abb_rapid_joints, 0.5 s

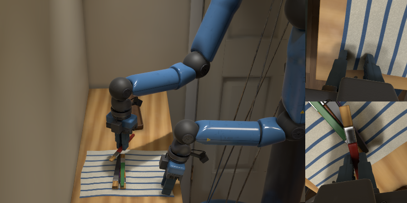R joints -22 21 77 0 -98 -28, 527 -34 72, 0 0 -100, 77 -63 0, 12. L joints -11 -10 104 0 -79 -2, 419 147 16, 24 -5 -97, -23 -97 0, 30. Torso joints 730. Base. Camera 726 1161 978, -21 -83 -52, -97 24 1
T_ROB_R: MoveAbsJ [-22.1,20.7,77.1,0.0,-97.9,-28.5], vmax, fine, tool0;
T_ROB_R: g_MoveTo 11.9;
T_ROB_L: MoveAbsJ [-11.2,-10.2,103.6,0.3,-79.2,-1.9], vmax, fine, tool0;
T_ROB_L: g_MoveTo 30.4;
Set_torso [730.4];
Set_base [0.0,0.0,0.0];

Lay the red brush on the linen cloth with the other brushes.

T_ROB_R: MoveAbsJ [-27.3,29.5,58.5,-0.2,-87.8,-49.4], vmax, fine, tool0;
T_ROB_R: g_MoveTo 0.4;
T_ROB_L: MoveAbsJ [-11.3,-10.2,103.4,0.3,-79.0,-1.8], vmax, fine, tool0;
Set_base [0.2,-0.1,0.0];
